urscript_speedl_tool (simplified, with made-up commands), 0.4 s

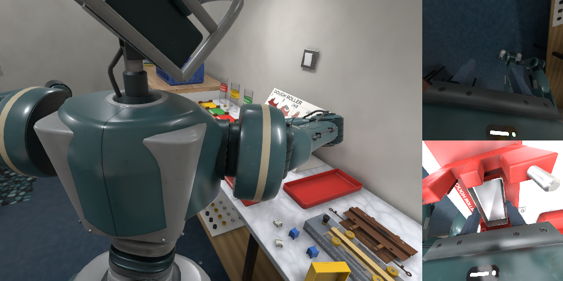R 160 559 734, 10 97 -23, 91 1 41, 55. L -439 418 649, 0 100 0, 99 0 -11, 74. Base. Camera 597, 2 48 88, 100 -4 0

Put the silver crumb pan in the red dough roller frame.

right: speedl(in_tool([0.005, 0.000, 0.011, 0.00, 0.00, 0.00]), a=5)
right: rq_move(137)
left: speedl(in_tool([0.000, 0.000, 0.000, 0.00, 0.00, 0.00]), a=5)
left: rq_move(83)
set_base([0.000, 0.000, 0.000])
